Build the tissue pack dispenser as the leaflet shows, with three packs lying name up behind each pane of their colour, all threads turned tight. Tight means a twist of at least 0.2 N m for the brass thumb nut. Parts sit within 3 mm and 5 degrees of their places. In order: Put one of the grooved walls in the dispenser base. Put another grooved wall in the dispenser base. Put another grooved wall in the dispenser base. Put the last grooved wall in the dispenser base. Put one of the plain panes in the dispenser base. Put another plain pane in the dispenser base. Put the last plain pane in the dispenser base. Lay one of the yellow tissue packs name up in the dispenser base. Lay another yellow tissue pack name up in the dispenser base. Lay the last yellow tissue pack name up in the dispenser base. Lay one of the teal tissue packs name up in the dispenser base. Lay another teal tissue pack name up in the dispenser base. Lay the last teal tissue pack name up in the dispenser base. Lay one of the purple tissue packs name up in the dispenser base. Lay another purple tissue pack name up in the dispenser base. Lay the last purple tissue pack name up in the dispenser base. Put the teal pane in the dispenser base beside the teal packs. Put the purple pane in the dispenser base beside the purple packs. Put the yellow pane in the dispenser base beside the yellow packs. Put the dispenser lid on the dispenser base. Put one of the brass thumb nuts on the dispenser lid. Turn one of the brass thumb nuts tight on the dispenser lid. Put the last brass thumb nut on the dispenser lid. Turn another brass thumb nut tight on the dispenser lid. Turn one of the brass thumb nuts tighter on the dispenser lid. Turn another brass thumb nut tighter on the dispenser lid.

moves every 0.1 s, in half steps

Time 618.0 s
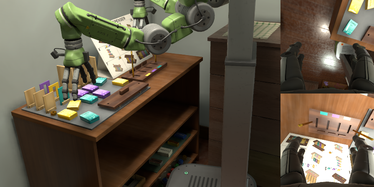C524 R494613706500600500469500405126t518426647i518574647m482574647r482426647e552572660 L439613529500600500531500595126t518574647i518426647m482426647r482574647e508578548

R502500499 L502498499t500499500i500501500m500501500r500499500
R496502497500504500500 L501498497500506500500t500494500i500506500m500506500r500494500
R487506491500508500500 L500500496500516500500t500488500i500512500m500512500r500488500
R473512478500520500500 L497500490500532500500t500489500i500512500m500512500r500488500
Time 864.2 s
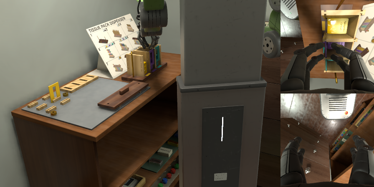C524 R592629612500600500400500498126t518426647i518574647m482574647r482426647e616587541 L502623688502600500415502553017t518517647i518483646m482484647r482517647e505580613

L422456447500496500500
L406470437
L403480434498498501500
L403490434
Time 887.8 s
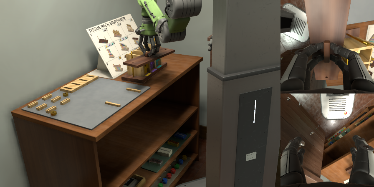C524 R594620645500600500405500468126t518426647i518574647m482574647r482426647e637578585 L505622657499600500425499566010t519512646i518486646m482486646r482512646e525579584

L535438588499476498500
L519442596500480500500
L507446599502484499500
L502458593502486499500
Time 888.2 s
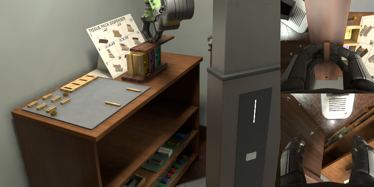C524 R594620645500600500405500468126t518426647i518574647m482574647r482426647e637578585 L508611678500600499416500554010t519512646i518486646m482487646r482512646e522572603

L495470580502488499500
L494488559
L495506530
L497512508503498501500
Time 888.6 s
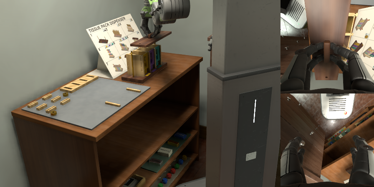C524 R594620646500600500405500468126t518426647i518574647m482574647r482426647e637578585 L507610689500600499414501551010t519512646i518486646m482486646r482512646e520569616

hold
L500500496
hold
hold
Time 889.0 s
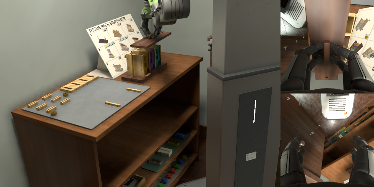C524 R594620645500600500405500468126t518426647i518574647m482574647r482426647e637578585 L507611689500600500413500550010t519512646i518486646m482487646r482512646e521570616

hold
L486500507500502500500
L471502514
L456506524500502500500
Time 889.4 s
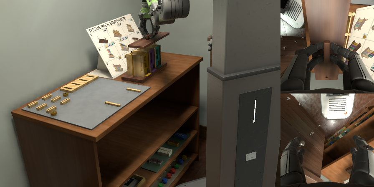C524 R594620645500600500405500468126t518426647i518574647m482574647r482426647e637578585 L503612691500600500414500551010t519512646i518486646m482486646r482512646e519569618

L447510529500502500500
L458514523
L477518512
L492516502
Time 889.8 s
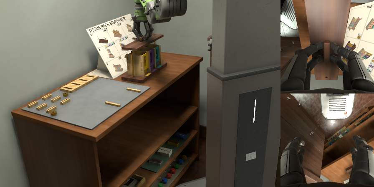C524 R594620646500600500405500468126t518426647i518574647m482574647r482426647e637578585 L496616695500600499414501552010t519512646i518486646m482487646r482512646e515568623

L499508498
L501504497
L501506497
L499508498
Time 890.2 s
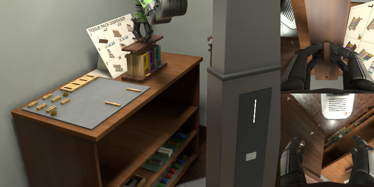C524 R594620645500600500405500468126t518426647i518574647m482574647r482426647e637578585 L496617695500600500414500552010t519512646i518486646m482487646r482512646e515570622

L499508498
L501504497
L501500497
L501498497500502500500
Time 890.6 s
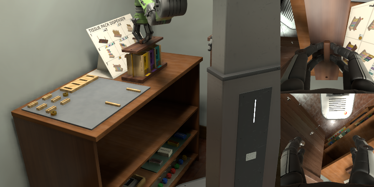C524 R594620645500600500405500468126t518426647i518574647m482574647r482426647e637578585 L496619695500600500414500552010t519512646i518486646m482487646r482512646e515570622

hold
hold
L499510498
L499522498
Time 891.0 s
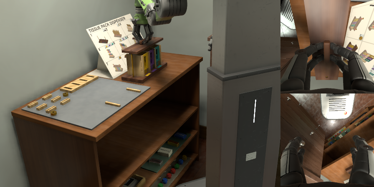C524 R594620645500600500405500468126t518426647i518574647m482574647r482426647e637578585 L496619695500600499415500552010t519512646i518486646m482487646r482512646e515570622

L501524497
L502520499
L501512497
hold
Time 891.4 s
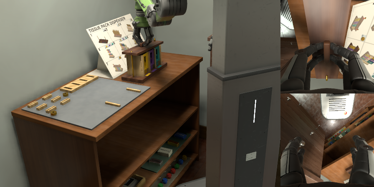C524 R594620645500600500405500468126t518426647i518574647m482574647r482426647e637578585 L496623695499600499415500552009t519511646i518486645m482487646r482512646e516572622

L501506497502500499500
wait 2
L500508496t500485493i500523489m500524489r500476488
Lt500495498i500509497m500508497r500492497
Lt500501500i500500501m500499500r500501500
Lt500501500i500499500m500499500r500501500
Lt500501500i500499500m500498500r500501500
Lt500502500i500498500m500498500r500502500
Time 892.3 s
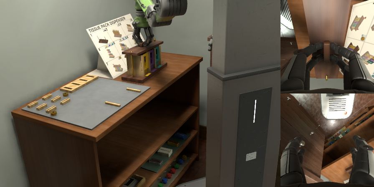C524 R594620645500600500405500468126t518426647i518574647m482574647r482426647e637578585 L496623696499600500415499552013t519513645i518484645m482484646r482515647e516572622

Lt500507501i500494501m500495500r500507500
Lt500511501i500490501m500493500r500508500
Lt500512501i500488502m500495500
Lt500512502i500488502m500497500
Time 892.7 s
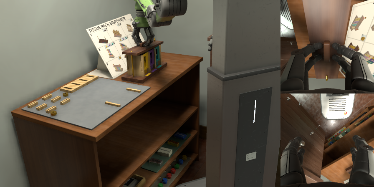C524 R594620645500600500405500468126t518426647i518574647m482574647r482426647e637578585 L496623696499600500415499552024t519520645i518480645m482478646r482522647e516572622

Lt500509502i500489502
Lt500507502i500489502
L500506496t500501500i500499501m500503499r500497499
L500500496t500492498i500513498m500514496r500486496
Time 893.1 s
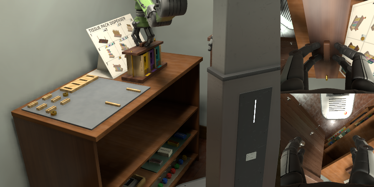C524 R594620645500600500405500468126t518426647i518574647m482574647r482426647e637578585 L496623696499600500415499552034t519525646i518475645m482479646r482521646e516572622

L500492496t500483494i500525492m500524490r500475490
L499478498t500479492i500530487m500528487r500472486
L499468498t500506503i500491503m500490503r500510503
L499474498t500511504i500488504m500486504r500512503
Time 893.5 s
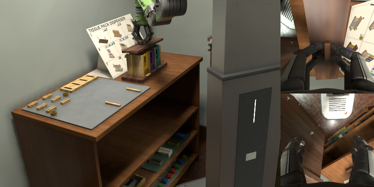C524 R594620645500600500405500468126t518426647i518574647m482574647r482426647e637578585 L496619695500600500415500552017t519517645i518484644m482485645r482516645e515571622

L501486497t500512504i500487504m500485504r500513503
Lt500505501i500494501m500493501r500506501
Lt499500500i500499500m500501500r500501500
Lt500498500i500502500r500498500
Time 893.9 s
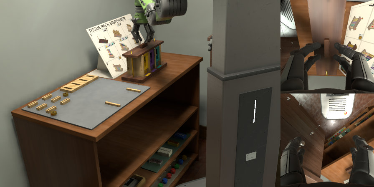C524 R594620645500600500405500468126t518426647i518574647m482574647r482426647e637578585 L496618695500600500415500552033t518524647i518475647m482475647r482525647e515570622

Li500502500
L497496495t500494500i500506500m500505500r500494500
L493488490i500506500m500505500r500494500
L480482474500502500500t500496499i500505499m500505499r500495499
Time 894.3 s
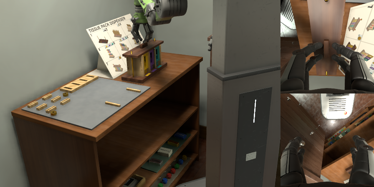C524 R594620645500600500405500468126t518426647i518574647m482574647r482426647e637578585 L495617694500600500415500552022t518519647i518481647m482480647r482520647e515570622

L462482454t500490496i500515495m500515495r500485495
L446486435500504500500t500499500i500501500m500501500r500499500
L436490425500504500500t500502501
L431496420498504501500
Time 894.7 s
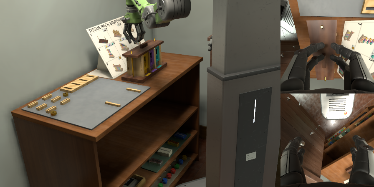C524 R594620645500600500405500468126t518426647i518574647m482574647r482426647e637578585 L483615681500600501416500554017t518517646i518484646m482484646r482516646e513571613

L431500420498504501500
L430506421498504501500
L430510421498504501500
L432516422500504500500
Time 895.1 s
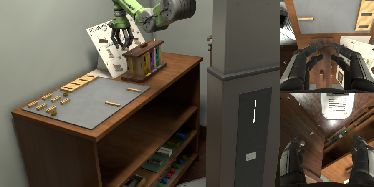C524 R594620645500600500405500468126t518426647i518574647m482574647r482426647e637578585 L468616664500600500418500557019t518518647i518483647m482482647r482518647e510573603

L432522422500504500500
L435528423498504501500
L435532423e491506469
L439534427498502501500
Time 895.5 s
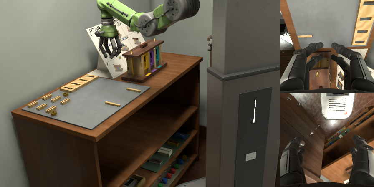C524 R594620645500600500405500468126t518426647i518574647m482574647r482426647e637578585 L454623648500600500419500559020t518518647i518483647m482482647r482518647e508575596

L442532433500502500500
L453526445
L467518461499502503500
L482508478
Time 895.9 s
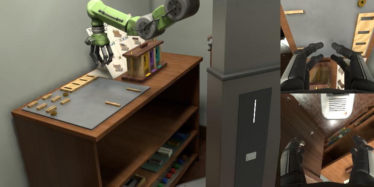C524 R594620645500600500405500468126t518426647i518574647m482574647r482426647e637578585 L446627639500600500420500560020t518518647i518483647m482482647r482518647e506576592

hold
L501500497500500500500
hold
L502498499
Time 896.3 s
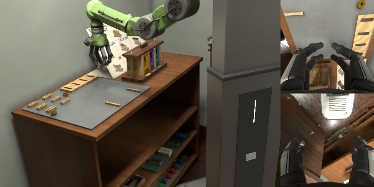C524 R594620645500600500405500468126t518426647i518574647m482574647r482426647e637578585 L445628638500600500420500560020t518518647i518483647m482482647r482518647e506576592

R502504499e500506500 L502502499e500502500
R502518499e500520500 L502516499e500516500
R502534499e500534500 L502534499e500532500
R501546497e502542499 L502546499e500542500
